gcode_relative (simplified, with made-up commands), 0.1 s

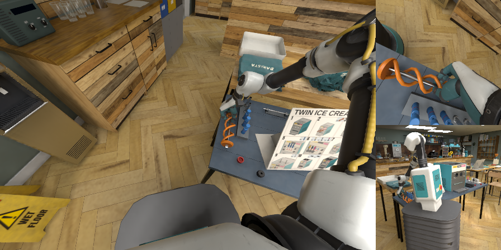R 470 -330 786, -33 -33 -88, 54 71 -46, 6, tips 16 36 123, 22 56 124, 6 57 125, -10 42 56, -22 41 51. Base. Head -12 48. Camera 135 -20 1316, 54 -13 -83, -20 -98 2

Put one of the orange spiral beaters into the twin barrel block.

G91 G1 X-0.1 Y0.2 Z10.7 A0.0 B0.0 C0.0 S0.0
